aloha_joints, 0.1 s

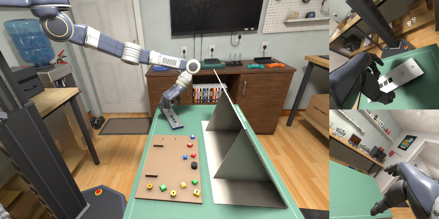R joints 59 96 -135 128 -23 -74 127, 485 -236 250, 64 -5 -77, 76 -5 64, 96, tips 15 -12 123, 21 106 124, 4 106 125, -13 107 122, -28 104 102. L joints 52 63 -76 36 78 -110 -153, 422 429 56, 0 0 -100, 75 66 0, 52, tips 16 -2 121, 17 -93 123, 6 -45 90, -10 -40 66, -21 -39 60. Torso joints 690. Base. Camera 734 -234 471, -40 77 -49, 90 43 -7
[0.906, 1.092, -1.320, 0.634, 1.368, -1.912, -2.678, 0.54, 0.016, -0.002, 0.121, 0.017, -0.093, 0.123, 0.006, -0.045, 0.090, -0.010, -0.040, 0.066, -0.021, -0.039, 0.060, 1.038, 1.678, -2.362, 2.234, -0.399, -1.290, 2.214, 1.00, 0.015, -0.012, 0.123, 0.021, 0.106, 0.124, 0.004, 0.106, 0.125, -0.013, 0.107, 0.122, -0.028, 0.104, 0.102, 0.690, 0.000, 0.000, 0.000]

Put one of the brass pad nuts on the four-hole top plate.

[0.906, 1.092, -1.320, 0.633, 1.368, -1.912, -2.678, 0.99, 0.014, 0.012, 0.122, 0.023, -0.102, 0.125, 0.007, -0.102, 0.126, -0.010, -0.040, 0.066, -0.021, -0.039, 0.059, 1.038, 1.678, -2.362, 2.234, -0.399, -1.290, 2.214, 1.00, 0.015, -0.012, 0.123, 0.021, 0.106, 0.124, 0.004, 0.106, 0.125, -0.013, 0.107, 0.122, -0.028, 0.104, 0.102, 0.690, 0.000, 0.000, 0.000]
